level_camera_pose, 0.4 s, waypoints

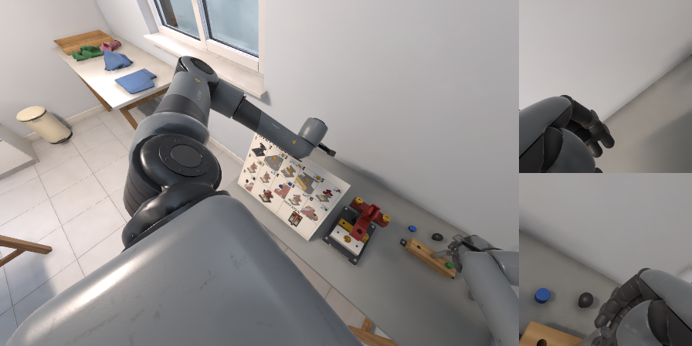R 657 634 119, 0 100 1, 84 0 55, 8, tips 17 37 122, 25 62 124, 6 61 124, -14 43 57. L 199 559 511, -17 98 9, -50 -1 -86, 35, tips 16 -21 124, 26 -72 125, 6 -73 125, -13 -40 67. Base. Head 50 55. Camera 1535, 0 82 57, 100 0 0
R664659280500600501584500555008t500500500i500500500m500500500r500500500 L550640378483598509450499414035t500500500i500500500m500500500r500500500 B500500500 E500500

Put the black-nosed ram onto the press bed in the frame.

R664654280500600501584500555000t503527487i499484494m500484492 L550640378483598509450499414034
